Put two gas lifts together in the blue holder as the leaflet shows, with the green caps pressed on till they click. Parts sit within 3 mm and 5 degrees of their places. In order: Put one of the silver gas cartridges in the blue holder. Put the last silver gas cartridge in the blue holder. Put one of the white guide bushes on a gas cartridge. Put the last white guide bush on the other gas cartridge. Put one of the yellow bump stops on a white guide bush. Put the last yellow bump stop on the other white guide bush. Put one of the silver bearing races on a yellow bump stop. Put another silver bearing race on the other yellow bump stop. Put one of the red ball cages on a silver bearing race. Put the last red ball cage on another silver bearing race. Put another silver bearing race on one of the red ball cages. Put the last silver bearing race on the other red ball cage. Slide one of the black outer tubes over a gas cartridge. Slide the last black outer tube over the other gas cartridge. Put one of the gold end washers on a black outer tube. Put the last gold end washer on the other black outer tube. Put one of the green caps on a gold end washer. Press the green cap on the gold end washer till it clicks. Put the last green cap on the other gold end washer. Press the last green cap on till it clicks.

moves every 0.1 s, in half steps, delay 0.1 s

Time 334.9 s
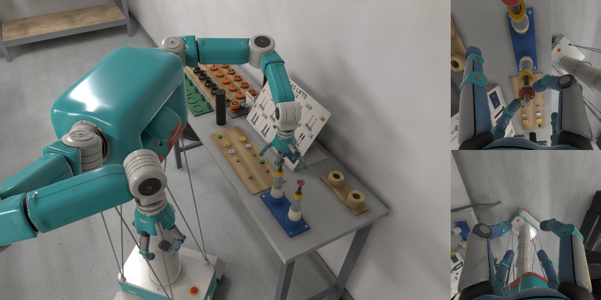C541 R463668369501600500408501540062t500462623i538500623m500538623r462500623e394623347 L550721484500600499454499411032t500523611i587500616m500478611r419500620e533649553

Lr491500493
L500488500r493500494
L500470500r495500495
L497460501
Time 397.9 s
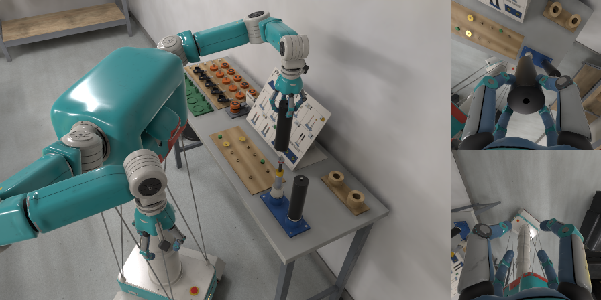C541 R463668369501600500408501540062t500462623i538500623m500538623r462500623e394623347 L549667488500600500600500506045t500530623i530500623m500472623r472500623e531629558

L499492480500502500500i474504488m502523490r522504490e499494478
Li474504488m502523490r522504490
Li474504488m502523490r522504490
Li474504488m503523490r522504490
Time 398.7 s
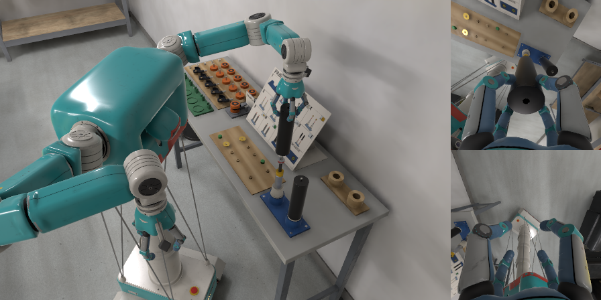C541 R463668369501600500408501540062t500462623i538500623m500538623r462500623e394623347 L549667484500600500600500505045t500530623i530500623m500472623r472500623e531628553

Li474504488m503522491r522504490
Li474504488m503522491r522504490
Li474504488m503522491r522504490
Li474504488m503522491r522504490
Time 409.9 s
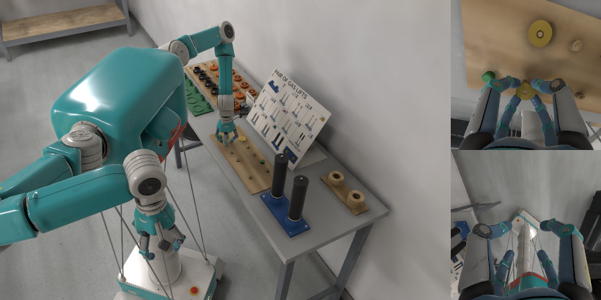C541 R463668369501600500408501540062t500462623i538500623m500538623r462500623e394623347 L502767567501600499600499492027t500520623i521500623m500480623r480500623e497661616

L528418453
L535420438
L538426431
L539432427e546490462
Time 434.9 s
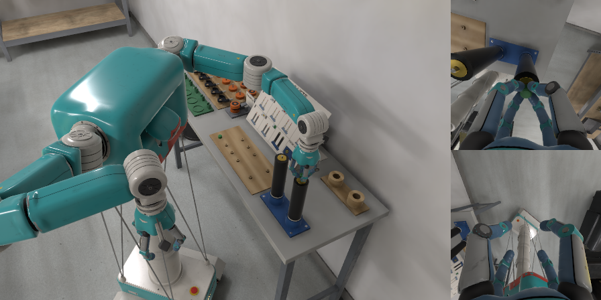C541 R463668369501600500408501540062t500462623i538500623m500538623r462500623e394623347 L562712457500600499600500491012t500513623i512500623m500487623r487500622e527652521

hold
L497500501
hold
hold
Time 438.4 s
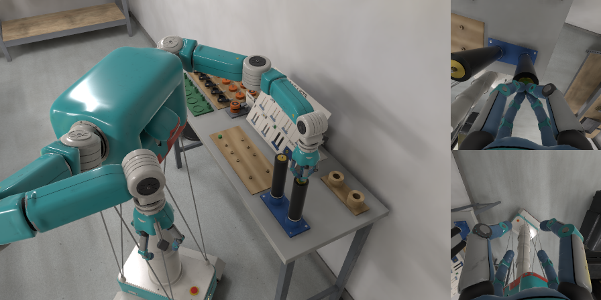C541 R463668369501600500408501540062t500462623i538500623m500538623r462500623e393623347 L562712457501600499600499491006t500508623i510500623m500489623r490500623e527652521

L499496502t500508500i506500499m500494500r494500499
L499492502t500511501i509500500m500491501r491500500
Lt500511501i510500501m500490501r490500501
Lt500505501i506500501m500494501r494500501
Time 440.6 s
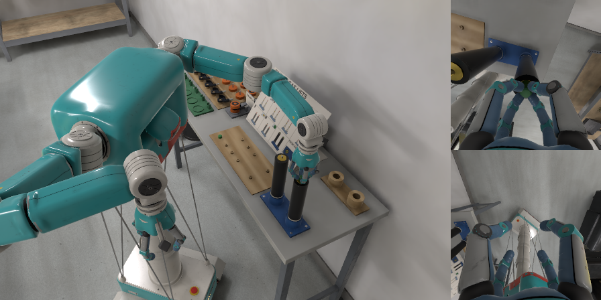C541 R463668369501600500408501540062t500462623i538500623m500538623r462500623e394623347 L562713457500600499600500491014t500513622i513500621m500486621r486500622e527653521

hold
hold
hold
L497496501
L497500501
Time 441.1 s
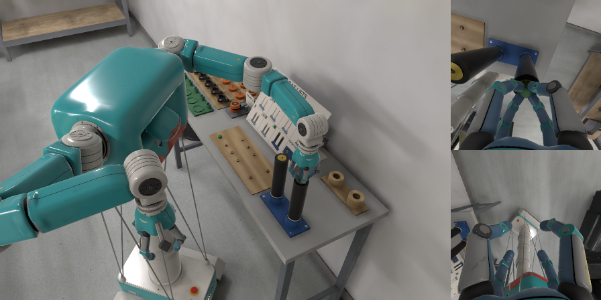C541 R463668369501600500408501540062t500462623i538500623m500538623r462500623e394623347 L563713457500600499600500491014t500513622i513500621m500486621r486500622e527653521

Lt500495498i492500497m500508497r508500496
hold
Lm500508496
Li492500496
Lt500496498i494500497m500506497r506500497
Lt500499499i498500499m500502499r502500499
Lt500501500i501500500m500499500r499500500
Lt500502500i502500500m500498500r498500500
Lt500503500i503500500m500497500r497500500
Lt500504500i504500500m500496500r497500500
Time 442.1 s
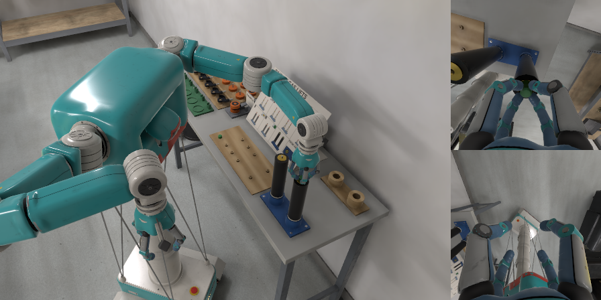C541 R463668369501600500408501540062t500462623i538500623m500538623r462500623e393623347 L562714457500600499600500491018t500516623i515500622m500485622r484500622e527653521

Lt500503500
Lt500503500i503500500r497500500
L497494501i503500501m500497501r497500501
L497480501t500502501i503500501
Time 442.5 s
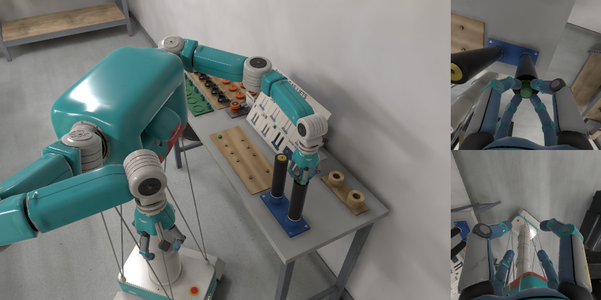C541 R463668369501600500408501540062t500462623i538500623m500538623r462500623e393623347 L562714457500600499600500491025t500520622i519500622m500481622r481500622e527653521

L497462503r498500501
L488460521m500498500
L478466543m500499500r499500500
L464478570
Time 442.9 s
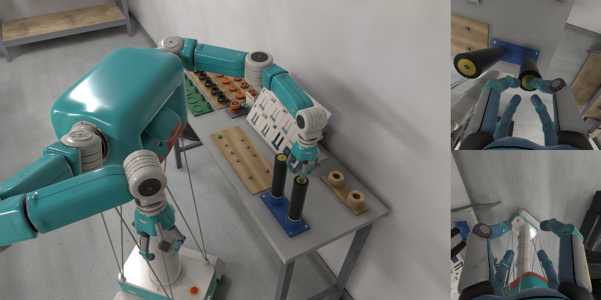C541 R463668369501600500408501540062t500462623i538500623m500538623r462500623e394623347 L561707460500600499600500491029t500521623i521500623m500479623r479500623e529650524

L453488587
L448498594
L448506594
L449514592
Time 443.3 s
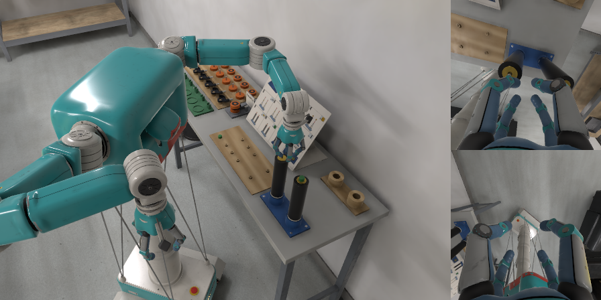C541 R463668369501600500408501540062t500462623i538500623m500538623r462500623e394623347 L551706478501600499600499491029t500521623i521500623m500479623r479500623e533647546

L452518591
L452522591
L450526590
L450530590
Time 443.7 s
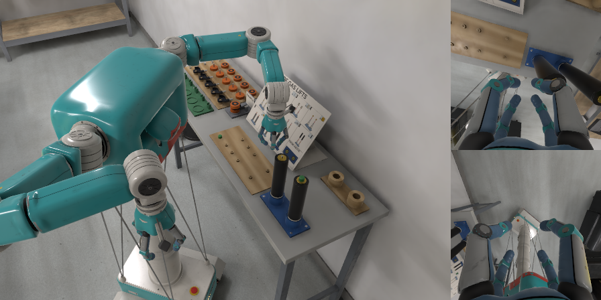C541 R463668369501600500408501540062t500462623i538500623m500538623r462500623e394623347 L541710498500600499600500491029t500521623i521500623m500479623r479500623e531648568

L451532588
L453536587
L454540585
L452544585
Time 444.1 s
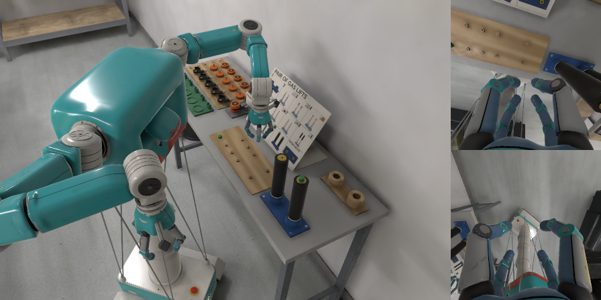C541 R463668369501600500408501540062t500462623i538500623m500538623r462500623e394623347 L530718518500600499600500491029t500521623i521500623m500479623r479500623e525649587

L453544583
L455548582
L455550582
L456552580e451492552
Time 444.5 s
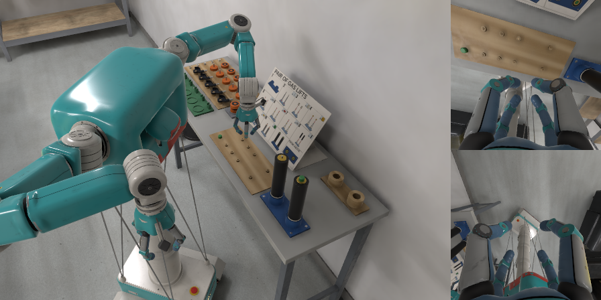C541 R463668369501600500408501540062t500462623i538500623m500538623r462500623e394623347 L520729536500600499600500491029t500521623i521500623m500479623r479500623e514650602

L457554578
L457556576
L457558576
L457558576
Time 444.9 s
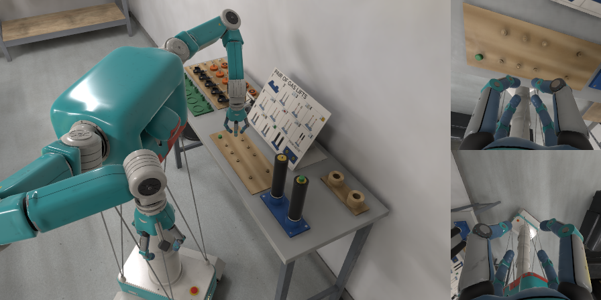C541 R463668369501600500408501540062t500462623i538500623m500538623r462500623e393622347 L511742553500600499600500491029t500521623i521500623m500479623r479500623e503649613

L457558578
L457558578
L459556577
L461548571
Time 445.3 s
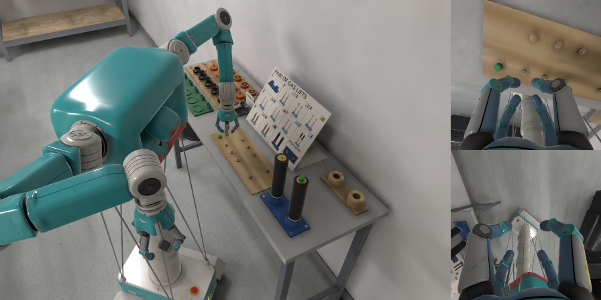C541 R463668369501600500408501540062t500462623i538500623m500538623r462500623e393623347 L502755569500600499600500491029t500521623i521500623m500479623r479500623e494649619

L467540562
L474528548
L481518534
L489508517
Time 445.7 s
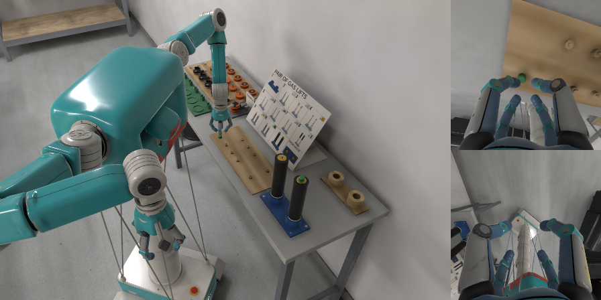C541 R463668369501600500408501540062t500462623i538500623m500538623r462500623e393623347 L495763582500600499600500491029t500521623i521500623m500479623r479500623e489650622

hold
hold
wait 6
L502498501
hold
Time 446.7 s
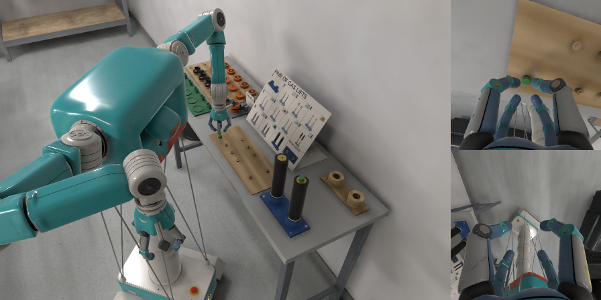C541 R463668369501600500408501540062t500462623i538500623m500538623r462500623e393623347 L495764583500600499600500492029t500521623i521500623m500479623r479500623e488650622

L500498500
hold
hold
L498514499
L498528499
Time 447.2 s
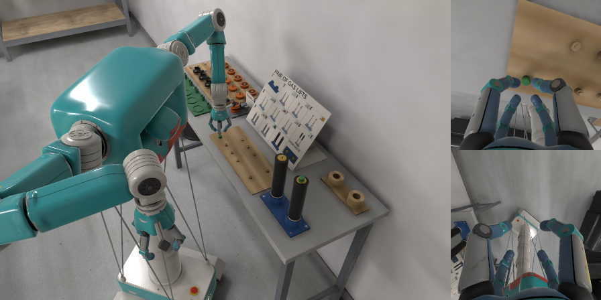C541 R463668369501600500408501540062t500462623i538500623m500538623r462500623e393623347 L495765583500600499600500492029t500521623i521500623m500479623r479500623e488650622

L500532500
L500530500t500495499i496500500m500503500r504500500e514526492
L500522500t500494499i495500500m500504500r505500500
L500514500t500495500
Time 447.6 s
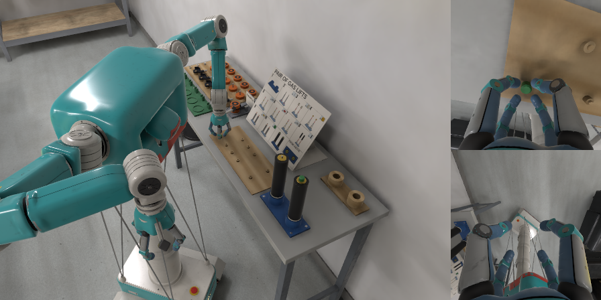C541 R463668369501600500408501540062t500462623i538500623m500538623r462500623e393623347 L495772583500600499600500492026t500519623i520500623m500480623r480500623e490656621

Lt500496500i495500500m500504500r505500500
L499500502t500496500i495500500m500504500r505500500
Lt500495500i495500500m500504500r505500500
L500498500i494500500m500505500r505500500
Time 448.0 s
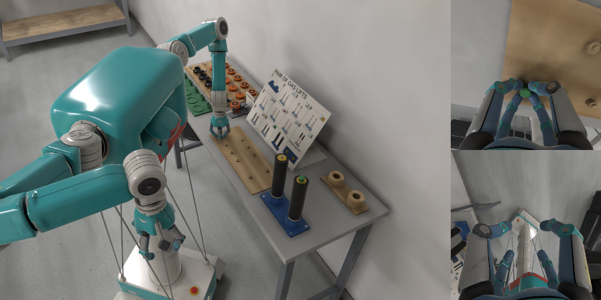C541 R463668369501600500408501540062t500462623i538500623m500538623r462500623e393623347 L495773583500600499600500492017t500514623i515500624m500484623r485500624e491658621

Lt500498499i495500498m500505498r505500498
Lt500494496i489500494m500511494r511500494
Lt500490493i483500489m500516490r517500489
hold
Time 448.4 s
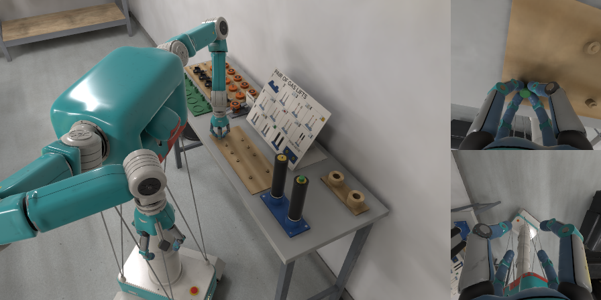C541 R463668369501600500408501540062t500462623i538500623m500538623r462500623e393623347 L495773583500600499600500492014t500513623i513500623m500486623r486500623e491658621

L500496500m500514492r515500491
L500480500
L501460496i485500492
L509440480
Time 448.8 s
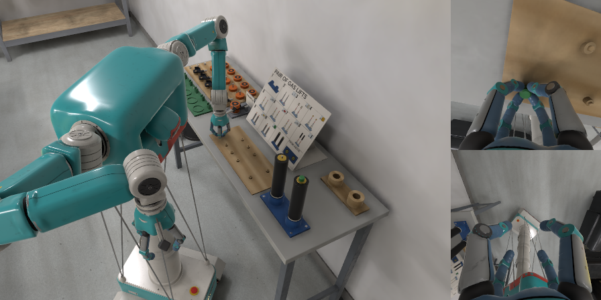C541 R463668369501600500408501540062t500462623i538500623m500538623r462500623e393623347 L495771583500600499600500492013t500512622i513500622m500486622r487500622e491656621

L521428459
L533428440
L540434425
L542440420
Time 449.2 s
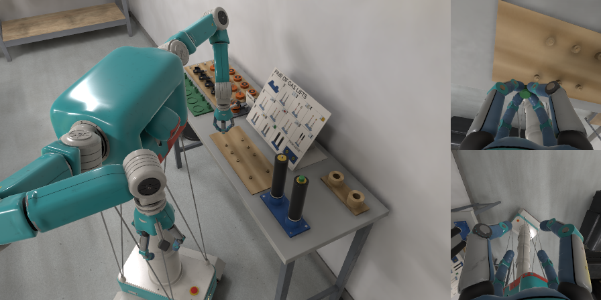C541 R463668369501600500408501540062t500462623i538500623m500538623r462500623e393623347 L500756572500600499600500492013t500512622i513500623m500486622r487500622e491649621

L543444418
L544446416
L546446417e557510461
L546446417e560504452
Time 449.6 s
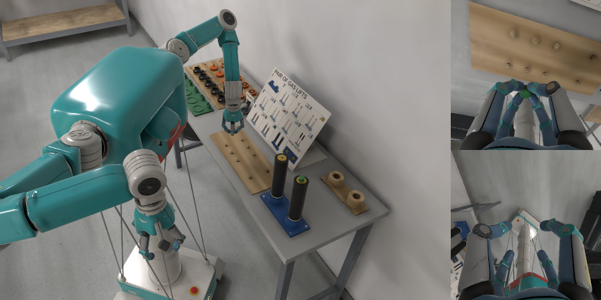C541 R463668369501600500408501540062t500462623i538500623m500538623r462500623e393623347 L510744554500600499600500491013t500512622i513500623m500486622r487500622e499650616

L546448417
L544448416
L544446416
L544446416
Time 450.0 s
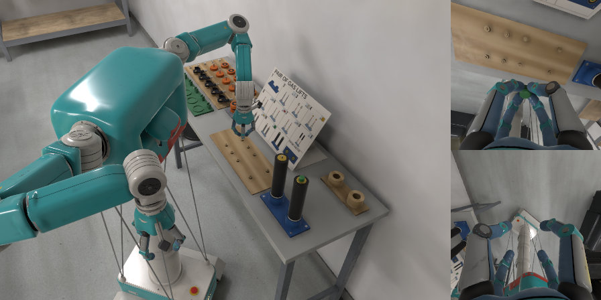C541 R463668369501600500408501540062t500462623i538500623m500538623r462500623e393623347 L520733536500600499600500491013t500512622i513500623m500486622r487500622e512651605

L544446416
L546446417
L546446417
L546448417
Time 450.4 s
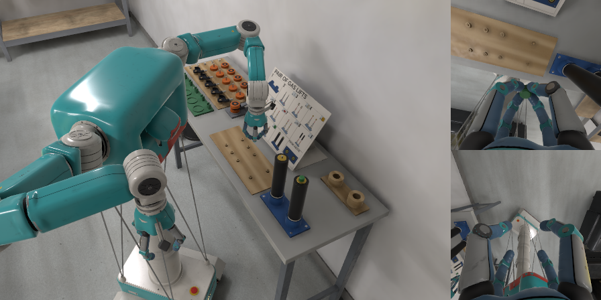C541 R463668369501600500408501540062t500462623i538500623m500538623r462500623e393623347 L530721518500600499600500491013t500512622i513500623m500486622r487500622e523651590

L546448417
L548452415e530484419
L548458415
L546466421
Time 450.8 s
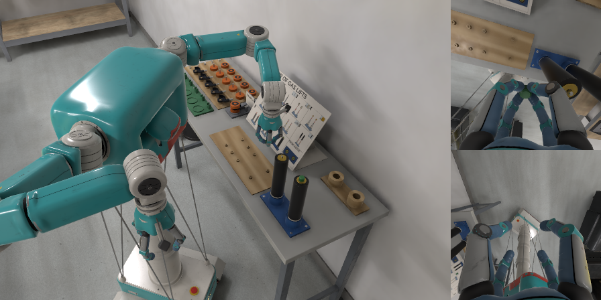C541 R463668369501600500408501540062t500462623i538500623m500538623r462500623e393623347 L540711499500600499600500491013t500512622i513500623m500486622r487500622e530649573

L541474430
L529482449
L521490467
L511494483
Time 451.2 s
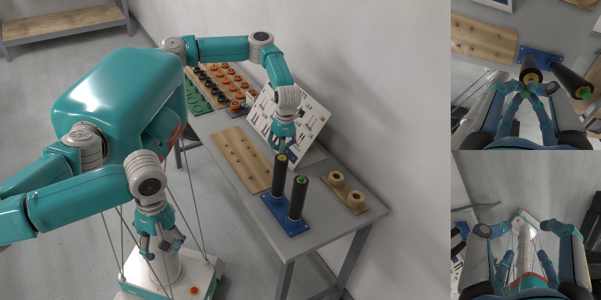C541 R463668369501600500408501540062t500462623i538500623m500538623r462500623e393623347 L548707485499600500600501491013t500512622i513500623m500486622r487500622e533647557

L503496492
hold
hold
hold
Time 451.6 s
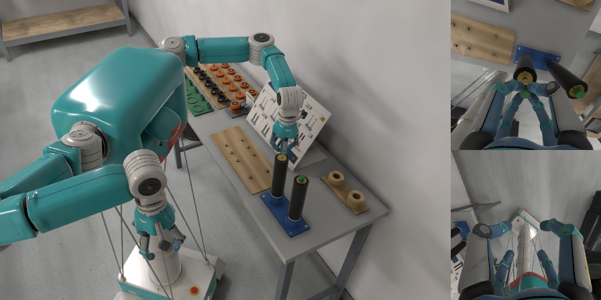C541 R463668369501600500408501540062t500462623i538500623m500538623r462500623e393623347 L550706483500600499600500491013t500512622i513500623m500486622r487500622e533647554

hold
hold
Li485501491m499513493r515501492
hold
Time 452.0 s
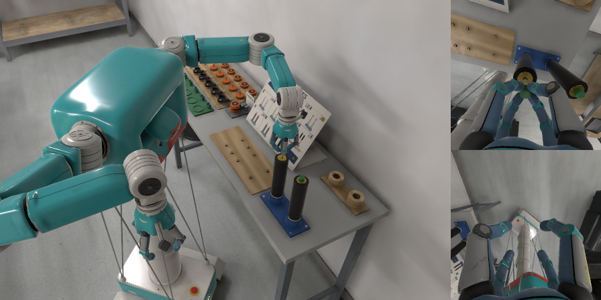C541 R463668369501600500408501540062t500462623i538500623m500538623r462500623e393623347 L550706484500600499600500491013t500512622i513500623m500486622r487500622e533647555

L499496502
hold
hold
hold
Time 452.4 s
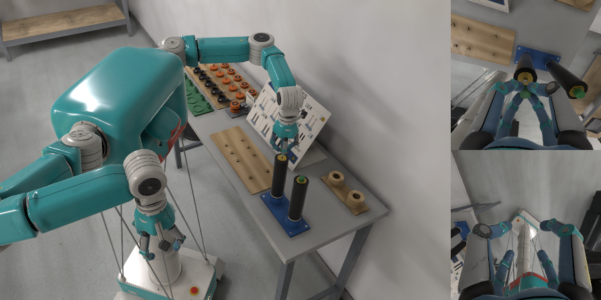C541 R463668369501600500408501540062t500462623i538500623m500538623r462500623e393623347 L550706484500600499600500491013t500512622i513500622m500486622r487500622e533647555

L499512502
L499524504
L499526504
L499520502
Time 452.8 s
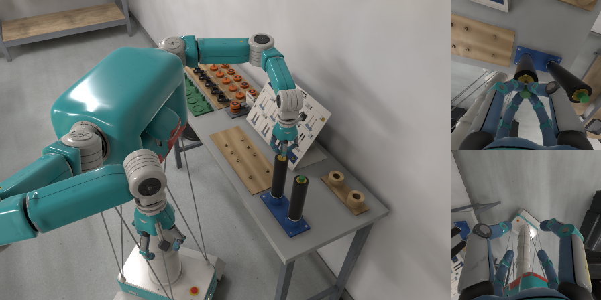C541 R463668369501600500408501540062t500462623i538500623m500538623r462500623e393623347 L550710484500600499600500491013t500512622i513500622m500486622r487500622e533649555

L499514502i485501492r515501492
L497510501i485501492r515501492
Li485501492r515501492
L498500499i485501492r515501492
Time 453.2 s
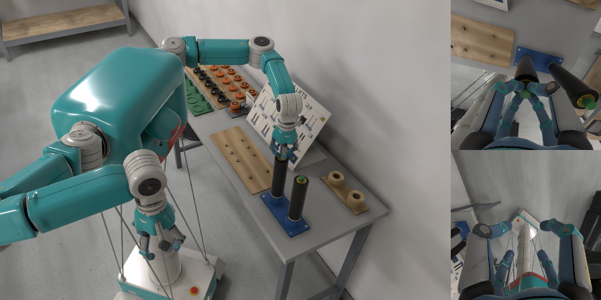C541 R463668369501600500408501540062t500462623i538500623m500538623r462500623e393623347 L550713484500600499600500491013t500512622i513500622m500486622r487500622e533651555

Li485501491m499513493r515501491
Li485501491m499513493r515501491
Li485501492r515501492
Li485501492r515501492
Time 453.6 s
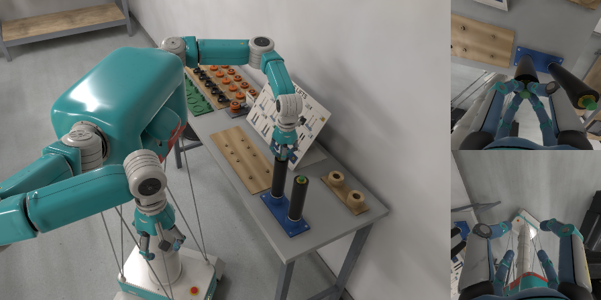C541 R463668369501600500408501540062t500462623i538500623m500538623r462500623e393623347 L550713484500600499600500491013t500512622i513500622m500486622r487500622e533651555

Li485501491m499513493r515501492
Li485501491m499513493r515501492
Lt500493497i488501494m499510495r512501494
Lt500498499i496500498m500504498r504500498
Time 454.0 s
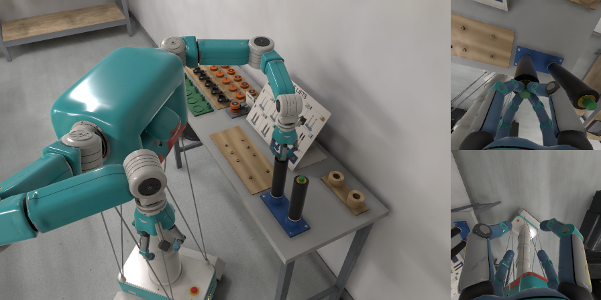C541 R463668369501600500408501540062t500462623i538500623m500538623r462500623e393623347 L550713484500600499600500491013t500512622i513500622m500486622r487500622e533651555

Lt500501500i501500500m500499500r499500500
Lt500502500i502500500m500498500r498500500
Lt500503500i503500500m500497500r497500500
Lt500504500i504500500m500496500r496500500
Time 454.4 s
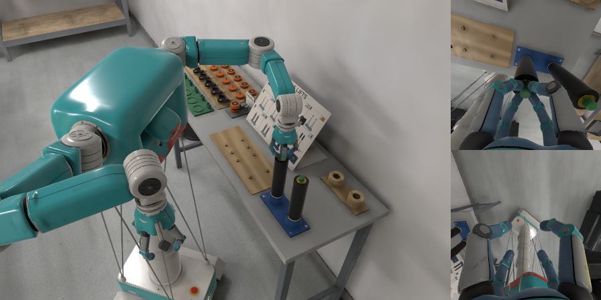C541 R463668369501600500408501540062t500462623i538500623m500538623r462500623e393623347 L550713484500600499600500491017t500514622i515500623m500484622r485500623e533651555

Lt500505500i506500500m500495500r495500500
Lt500505500m500497500
Lt500504501m500498501
hold
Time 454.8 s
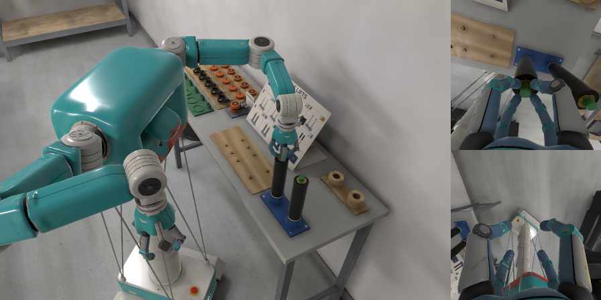C541 R463668369501600500408501540062t500462623i538500623m500538623r462500623e393623347 L550713484500600499600500491026t500519622i520500623m500480622r480500623e533651555

hold
L497490501r499500500
L497482501t500495500i497500501m500504500r503500501
L500480500i496500501m500505500r504500501
L500484500t500494500i496500500m500505500r504500500
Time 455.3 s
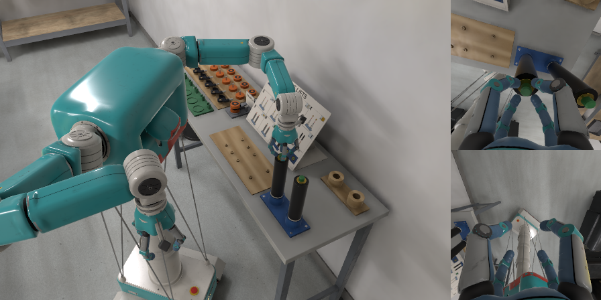C541 R463668369501600500408501540062t500462623i538500623m500538623r462500623e393623347 L550712484500600499600500491028t500521623i521500623m500480623r479500623e533650555

L499490502t500495500i494500500m500505500r506500500
Lt500495500i494500500m500505500r506500500
Lt500495500m500506500
L498498499t500495500i494500500m500506500r506500500
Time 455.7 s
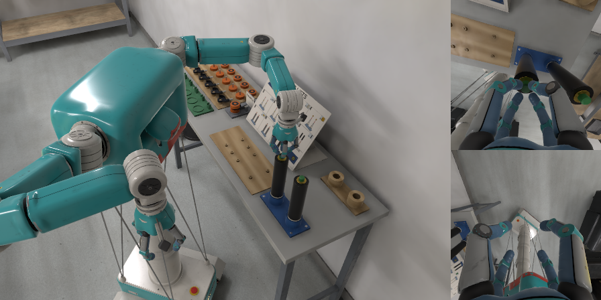C541 R463668369501600500408501540062t500462623i538500623m500538623r462500623e393623347 L550710484500600499600500491015t500514623i515500624m500485623r485500624e533649555

L498500499t500497499i495500498m500504498r505500498
L497502501t500493497i489500495m500510495r511500495
L499508502t500499500i498500500m500502500r502500500
L499512502i500500501m500500501r500500501
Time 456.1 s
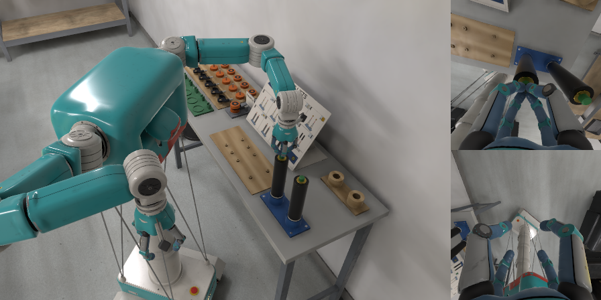C541 R463668369501600500408501540062t500462623i538500623m500538623r462500623e393623347 L550710484500600499600500491004t500508623i509500622m500491622r491500622e533650555

L497520501
L499526502
L501526503
L501524504t500505500i504500501m500493502r496500500
